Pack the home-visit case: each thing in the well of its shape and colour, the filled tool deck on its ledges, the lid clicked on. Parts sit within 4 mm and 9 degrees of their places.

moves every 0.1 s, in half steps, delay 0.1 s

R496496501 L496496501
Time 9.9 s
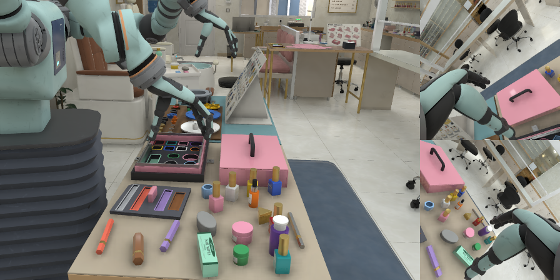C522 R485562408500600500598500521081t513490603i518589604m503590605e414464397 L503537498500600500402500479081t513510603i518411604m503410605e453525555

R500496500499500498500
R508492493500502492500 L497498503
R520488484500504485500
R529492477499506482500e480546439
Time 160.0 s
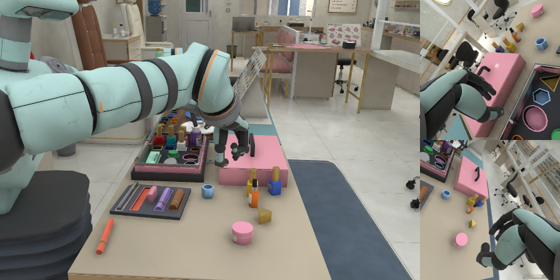C522 R509573400500600500561500579011t514523590i515556592m505537562e442534331 L493591509500600500409500542024t513479604i517442606m503443606e427581566

hold
hold
hold
L509486489t500504500i500496499m500496499
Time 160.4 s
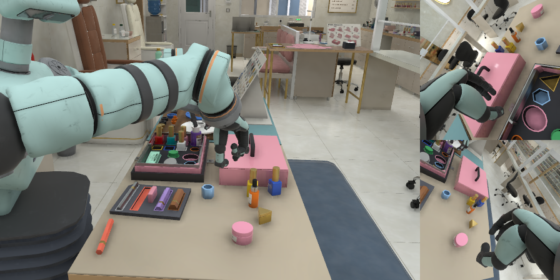C522 R509573400500600500561500579011t514523590i515556592m505537562e442535330 L493591509500600500409500542024t513479604i517442606m503443606e428582567

L524476474500502500500t500506500i500494499m500493499
L542480457500504500500i500494500
L556488442500504500500
L566494431499504498500
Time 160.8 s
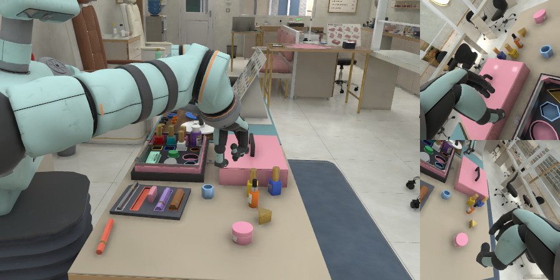C522 R509573400500600500562500579011t514523590i515556592m505537562e442535331 L501587502499600500410499543035t513484604i517437605m503436605e435579562

L570496426499506498500t500501500e562502418
L572496425499506498500e558498411
L572498425499506498500e551490408
L574498425499506498500
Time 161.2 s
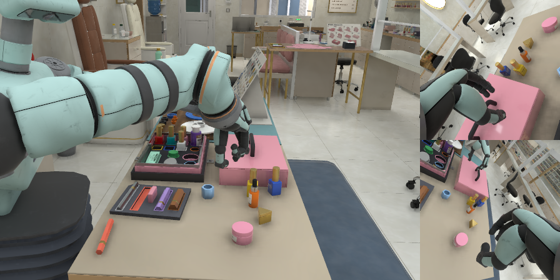C522 R509573400500600500562500579011t514523590i515556592m505537562e442535331 L517587486499600500412499547037t513485604i517436605m503436605e448577545

L572502425499506496500
L570508426499506496500
L567516431499504496500
L555524445499504496500
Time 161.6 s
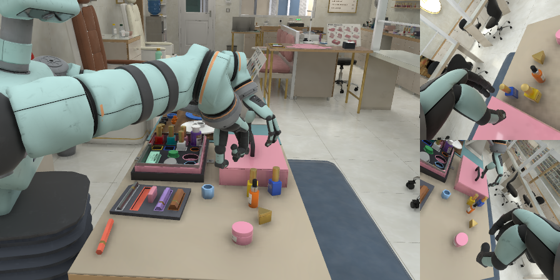C522 R509574399500600500562500579011t514523590i515556592m505537562e442535330 L533589469498600500414498552037t513485604i517436605m503436605e457571524

L540530459
L524532474501502496500
L509526489
L500514500
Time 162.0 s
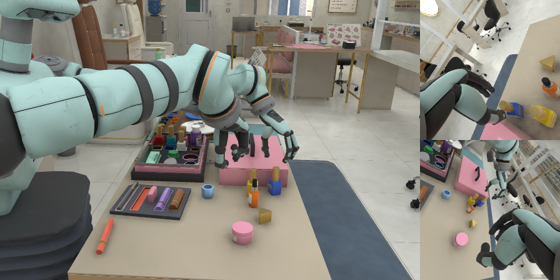C522 R509574399500600500562500579011t514523590i515556592m505537562e442535331 L542596461499600500416499553037t513485604i517436605m503436605e459566508

hold
L496498501
R498496501
L496500501t500497500i500503500m500502500
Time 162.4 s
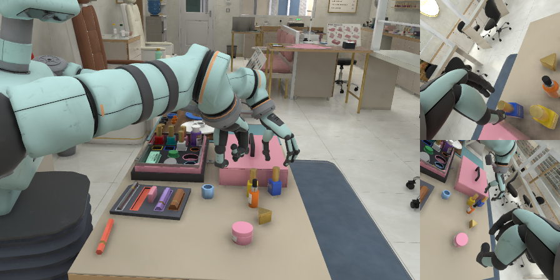C522 R509574400500600500561500579011t514523590i515556592m505537562e442535330 L542597461500600500415500553037t513485604i517436605m503436605e459567508

L496510501498502501500t500495500i500505500m500504500
L494520502498506499500i500505500m500504500
L495526504t500496500i500505500m500504500
L497528503t500496500i500505500m500504500
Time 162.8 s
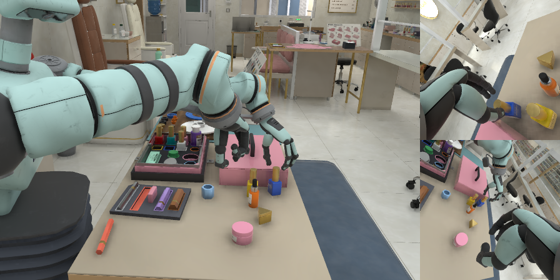C522 R509573399500600500562500579011t514523590i515556592m505537562e442535331 L542600461500600499417501556028t513481604i517441605m503439605e459569508

L496524501t500496500i500505500m500504500
L494516502t500496500i500505500m500504500
L494508502t500496500i500506500m500504500
Lt500496500i500506500m500504500
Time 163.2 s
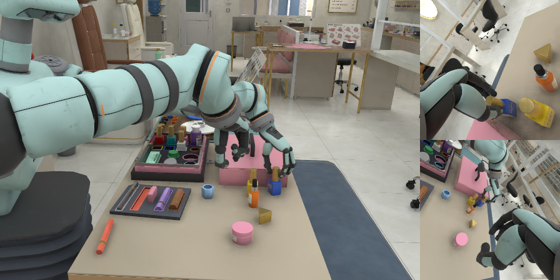C522 R509573399500600500561500579011t514523590i515556592m505537562e442535331 L542606461500600499417501556019t513477604i517447606m503444605e458572508

Lt500496500i500506500m500504500
Lt500501500i500501500m500504501
Lm500504500
Lm500505500
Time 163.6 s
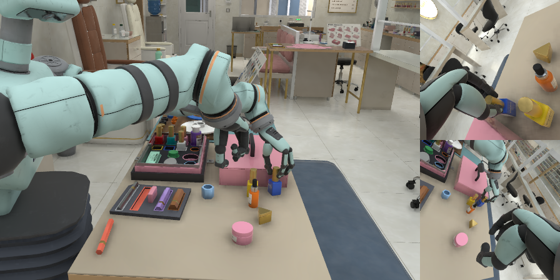C522 R509573399500600500562500579011t514523590i515556592m505537562e442535331 L542606461500600499417501556014t513476605i518450606m503449606e458573508

Lt500497499i500503499m500501499
Lt500492498i500505498m500501499
Lt501488497i500507498m501502499
Lt501490498
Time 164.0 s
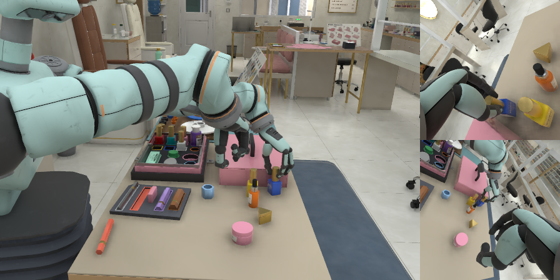C522 R509573399500600500561500579011t514523590i515556592m505537562e442535331 L542606461500600499417501556012t513475604i518451605m503450605e458573508

Lt501492498
hold
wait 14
L494480502
L494460502
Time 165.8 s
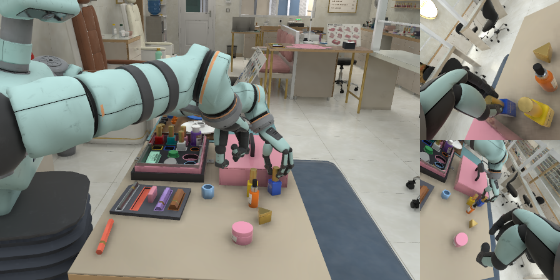C522 R509573399500600500562500579011t514523590i515556592m505537562e442535331 L542606461500600499417501556011t513475604i518452606m504450606e458573508

L495440504
L491424505
L476416519501504502500
L458418535501506502500t500492498
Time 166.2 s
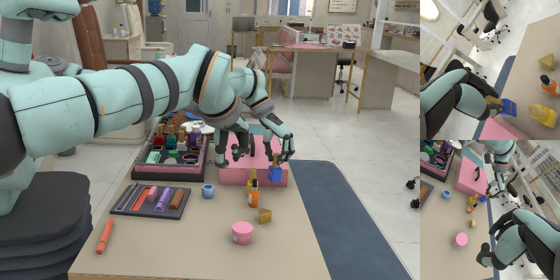C522 R509573399500600500561500579011t514523590i515556592m505537562e442535331 L541595461500600499417501556011t513475604i518452606m504450606e459567509

L438438551501508502500
L425460565501510504500
L419478571502512506500e479522587
L417490572502514506500
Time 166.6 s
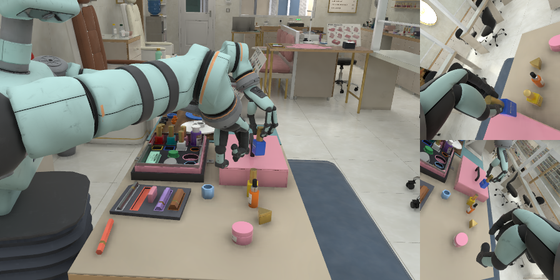C522 R509573399500600500561500579011t514523590i515556592m505537562e442535331 L529581471500600500420500560011t513475604i518452606m504450606e458569524

L416498570502514506500
L416498570502512508500
L416498570502512508500
L417498572502514506500
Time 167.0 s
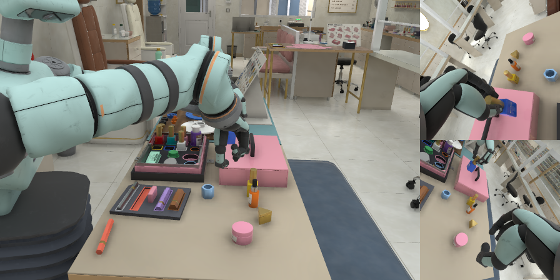C522 R509573399500600500561500579011t514523590i515556592m505537562e442535330 L511580486498600502426497567011t512475604i518452606m504450606e450574544

L417498572502514506500
L417498572504512507500e443504568
L416498570504512507500e437504564
L416498570502512506500e431500564
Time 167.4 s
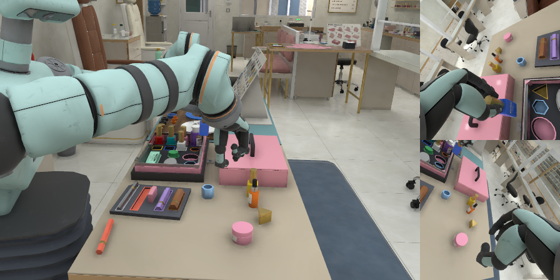C522 R509573400500600500561500579011t514523590i515556592m505537562e442535330 L494580502496600504433494574011t512475604i518452606m504450606e437575560

L418498569502512506500e425496559
L421500566502512506500e425496551
L431506557502512506500e432498540
L444514545502508506500e444504529
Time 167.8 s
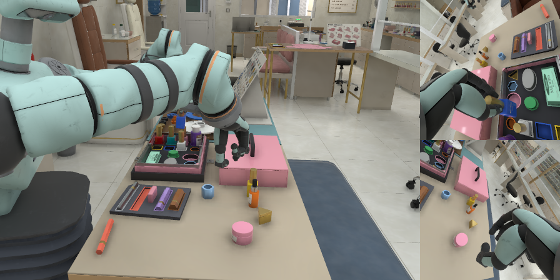C522 R509573400500600500561500579011t514523590i515556592m505537562e442535330 L476580517494600506440492579011t512475604i518452606m504450606e421575573

L465518529501506504500
L481520514
L491512505
L496502501
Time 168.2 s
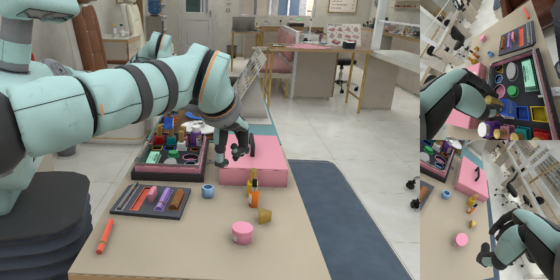C522 R509573400500600500562500579011t514523590i515556592m505537562e442535331 L468585524493599507444490582011t512475604i518452606m504450606e411577578

L498498501
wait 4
L499498498
hold
hold
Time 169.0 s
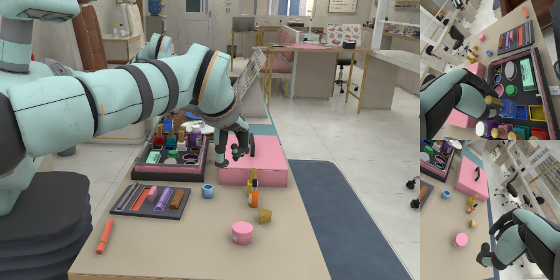C522 R509573400500600500562500579011t514523590i515556592m505537562e442535331 L468585524492599507444490582011t512475604i518452606m504450606e411578578

hold
L498510501
L498522501501500498500
L498532501
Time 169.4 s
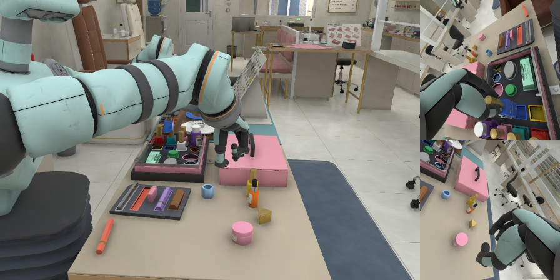C522 R509573400500600500562500579011t514523590i515556592m505537562e442535331 L468587524492599507444490582011t512475604i518452606m504450606e410579578

L496540499499500498500
L496540499e490544488
L498536501
L498530501
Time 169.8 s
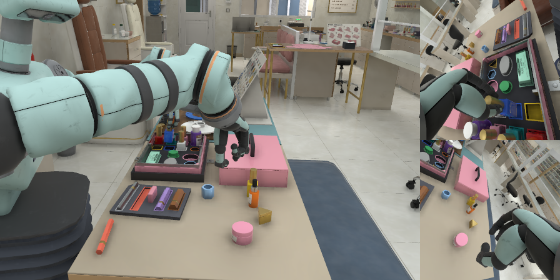C522 R509573400500600500562500579011t514523590i515556592m505537562e442535331 L468596524494600507444491582011t512475604i518452606m504450606e408586576

L498520501
L498512499
L499506498
L501502498
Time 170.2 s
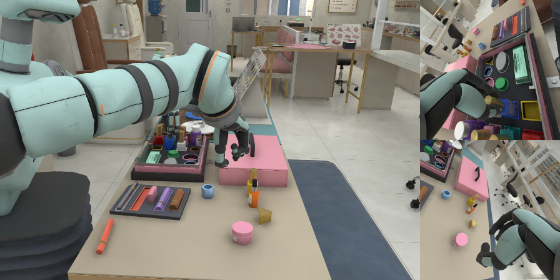C522 R509573400500600500562500579011t514523590i515556592m505537562e442535331 L468601524494600507444490582011t512475604i518452606m504450606e406591575

hold
L498500501497500497500
L495502504493500491500
L491504507491500490500
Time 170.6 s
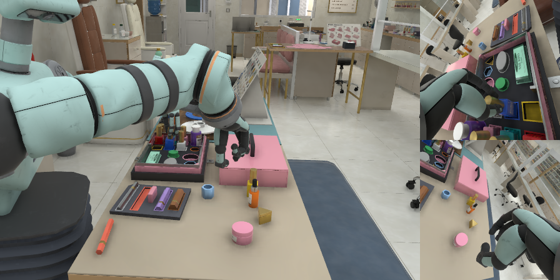C522 R509573400500600500561500579011t514523590i515556592m505537562e442535331 L468602524495600506444493582011t512475604i518452606m504450606e406592574

L490504507491500492500
L493502504494500495500
hold
hold
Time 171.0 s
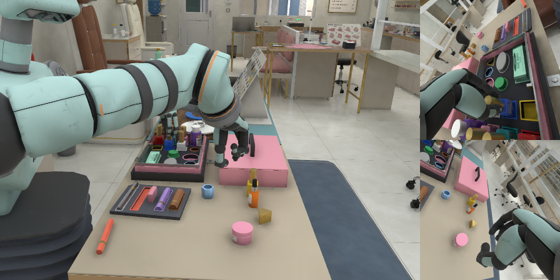C522 R509573400500600500562500579011t514523590i515556592m505537562e442535331 L467603525500600500443500582011t512475604i518452606m504450606e401597573

hold
Le495480512
Le487454527
Le484442532
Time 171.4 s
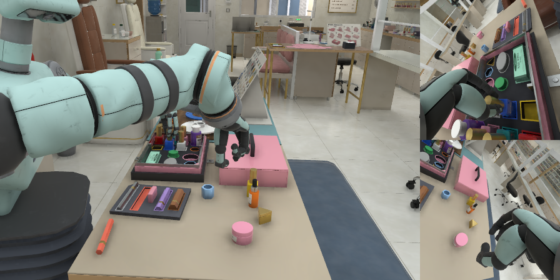C522 R509573400500600500562500579011t514523590i515556592m505537562e442535331 L467603524500600501443500582011t512475604i518452606m504450606e400595574

Le487442529
hold
Le497488505
hold
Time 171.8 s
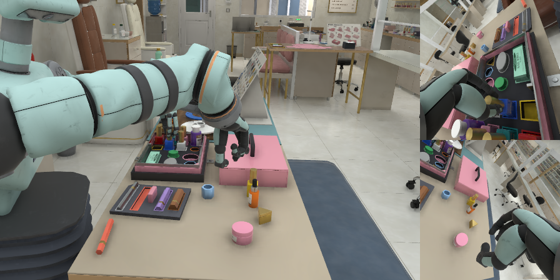C522 R509573400500600500562500579011t514523590i515556592m505537562e442535331 L467603524500600501443500582011t512475604i518452606m504450606e398584580

hold
hold
L498504501t501494499i500504499m500502499
L498510501t500498500i500501500m500501500
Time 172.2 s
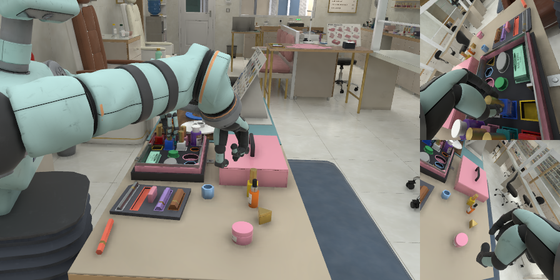C522 R509573400500600500562500579011t514523590i515556592m505537562e442535331 L467603525500600501443500582011t512475604i518452606m504450606e397583580

Lt500501500i500499500m500499500
Lt500501500i500499500m500499500
Lt500502500i500498500m500498500
L498494501t500502500i500497500m500497500
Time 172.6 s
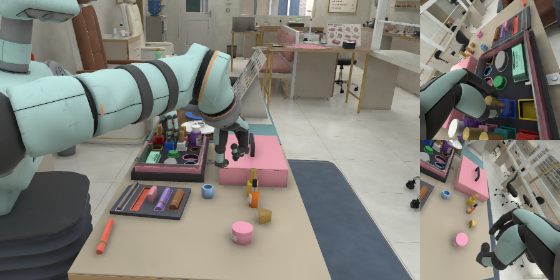C522 R509573400500600500561500579011t514523590i515556592m505537562e442535331 L467605525500600500443500582014t512477605i518450606m504449606e397585580

L498482501t500505500i500493500m500493500
L499470498t500510500i500487500m500488500
L505458490t500508500
L515450479500502500500t500504500
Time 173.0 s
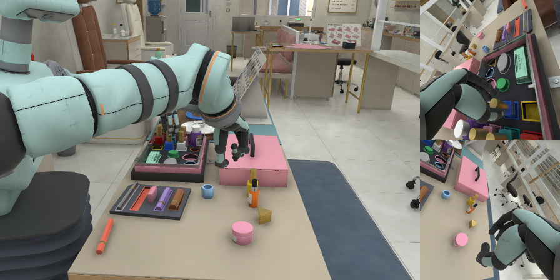C522 R509573400500600500562500579011t514523590i515556592m505537562e442535331 L468600524500600501443500582031t512483605i518441606m504439606e398582581

L534458459500504500500i499497499
L553470439500506500500
L564484427500506500500e601512452
L567492422498506499500m500500499
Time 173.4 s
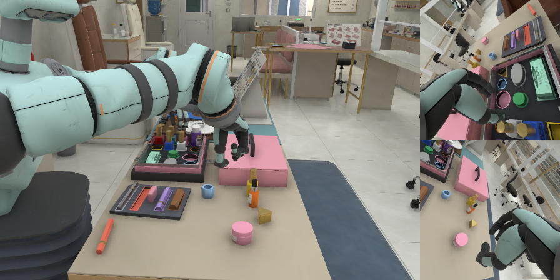C522 R509573400500600500562500579011t514523590i515556592m505537562e442535331 L477593514500600501446499584037t512486605i518436605m504436606e412577577

L565496421498508499500
L563496424499508498500
L565496423499508496500
L567498422499506496500
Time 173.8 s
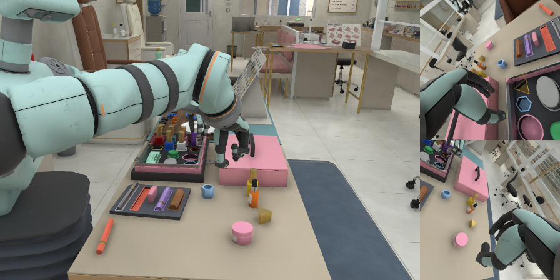C522 R509573400500600500562500579011t514523590i515556592m505537562e442535331 L492592497499600501451499587037t512486605i517436605m504436605e432579564

L567498422499506498500e567504416
L565498423499508498500
L565498423499508498500
L565498423499506496500
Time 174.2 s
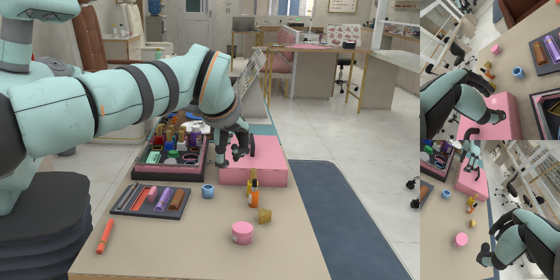C522 R509574399500600500562500579011t514523590i515556592m505537562e442535331 L507592480499600500457499590037t512486605i517436605m504436605e447578547

L564498425499506496500
L561500430499506496500
L551506439499504498500
L539512454499504498500
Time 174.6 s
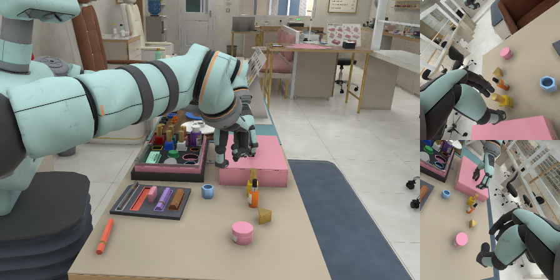C522 R509574399500600500562500579011t514523590i515556592m505537562e442535331 L522593464499600500461499592037t512486605i517436605m504436605e456572526

L525516470
L512518484
L503512495
L498504499499500498500
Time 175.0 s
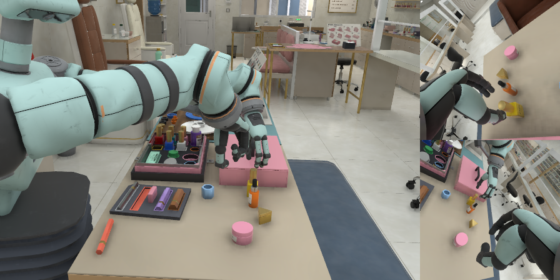C522 R509573399500600500562500579011t514523590i515556592m505537562e442535331 L527597458499600500462499593037t512486605i517436605m504436605e459570515

L496498501
hold
L497498503t500496499i500502500m500502500
L497508503t500494499i500504500m500504500
L497520503t500494500
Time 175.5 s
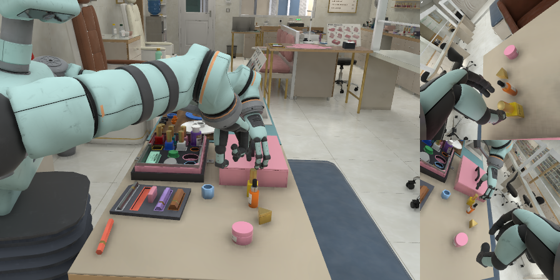C522 R509573399500600500561500579011t514523590i515556592m505537562e442535331 L527597458500600500463500593036t512485605i517436605m504436605e459570515

L496528501499500498500i500504500m500504500
L496528501t500497500i500504500m500504500
L497522503t500496500m500504500
L497518503t500496500i500504500m500504500
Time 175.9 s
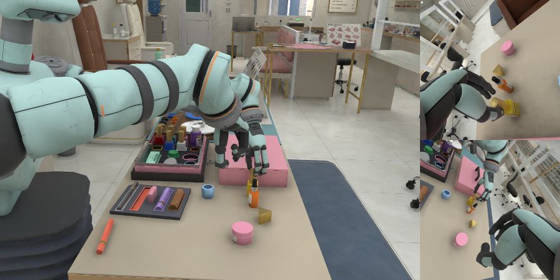C522 R509574399500600500562500579011t514523590i515556592m505537562e442535331 L527603458500600500462500593025t512479605i517441605m504441605e458574515

L496508501t500496500m500504500
Lt500496500i500504500m500504500
Lt500496500i500504500m500504500
Lt500496500i500504500m500504500
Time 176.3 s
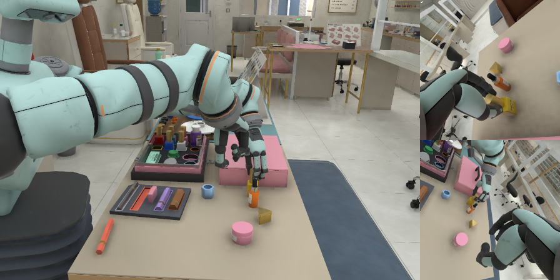C522 R509573399500600500561500579011t514523590i515556592m505537562e442535331 L527606458500600500462500593016t513475605i517446605m504446605e457576515

Lt500501500i500499500m500504500
Lt500499499i501500500m499500500
Lt501494498i500503499m500500499
Lt501489497i500505499m500501499
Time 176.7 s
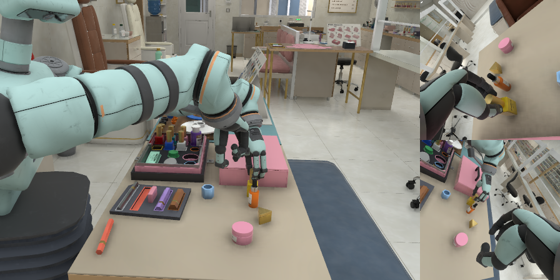C522 R509573399500600500562500579011t514523590i515556592m505537562e442535331 L527606458500600500462500593015t512475605i518447605m504449605e457576515

Lt501492498
hold
Lt500493498i499505498m500503499
hold
